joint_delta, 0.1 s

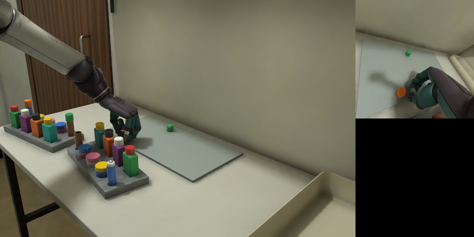R joints -43 39 -27 91 -27 44 90, 591 125 27, 0 0 -100, 67 -75 0, 9, tips 16 34 124, 24 59 125, 6 58 125, -10 40 63, -21 40 57. Torso joints 633. Base. Camera 32 -572 430, 70 61 -37, 66 -75 1

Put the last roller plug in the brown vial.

R497488498498498511495491t501512496i499493498m500495498r500500498l500500498 B500500500
